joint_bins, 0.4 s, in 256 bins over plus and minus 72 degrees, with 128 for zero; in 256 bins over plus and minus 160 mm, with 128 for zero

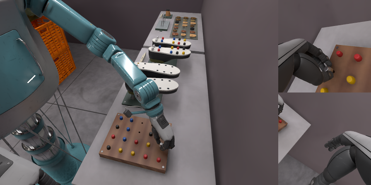R joints 29 35 -29 137 24 -107 46, 407 -197 240, 0 0 -100, 100 0 0, 96, tips 15 -12 123, 21 106 124, 4 106 125. L joints 52 15 -62 54 44 -41 9, 594 96 30, 0 0 -100, -88 47 0, 9, tips 15 -35 124, 24 -60 126, 6 -58 125. Torso joints 400. Base. Camera 627 -218 586, -26 68 -68, 94 34 -1

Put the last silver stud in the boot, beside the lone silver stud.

128 128 128 128 128 128 128 255 128 128 128 128 128 128 128 128 128 119 144 138 173 94 90 186 0 128 128 128 128 128 128 128 128 128 128 128 128 128
